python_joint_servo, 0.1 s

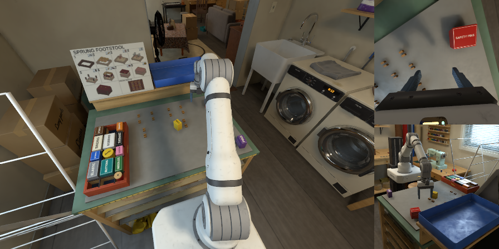R joints 15 50 68 0 62 7, 714 -175 118, 0 0 -100, -37 -93 0, 79. Torso joints 544. Base. Camera 0 126 715, 65 -20 -73, -30 -95 0
arm.servo_j([0.262, 0.877, 1.179, 0.004, 1.085, 0.120])
arm.gripper.move(0.079)
torso.move(0.544)
base.move(0.000, 0.000, 0.000)

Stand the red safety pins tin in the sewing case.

arm.servo_j([0.325, 0.979, 0.980, -0.001, 1.177, 0.023])
